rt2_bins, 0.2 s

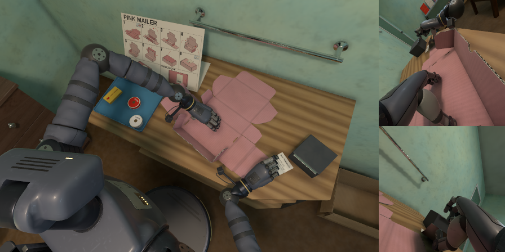R 526 -271 58, 83 -29 -47, 45 -15 88, 29, tips 16 16 107, 16 78 108, 6 44 74, -10 40 66, -21 39 60. L 522 63 15, 14 0 -99, -10 100 -2, 96, tips 16 11 123, 21 -106 124, 4 -106 125, -13 -107 122, -28 -104 102. Base. Camera 203 -248 945, 26 35 -90, 62 -78 -12

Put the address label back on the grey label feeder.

0 128 128 128 128 128 128 177 128 128 128 128 128 128 128 128 128 128 128 128 128 128 128 128 128 128 128 128 128 0 128 128 128 128 128 128 128 128 128 128 128 128 128 128 128 128 128 128
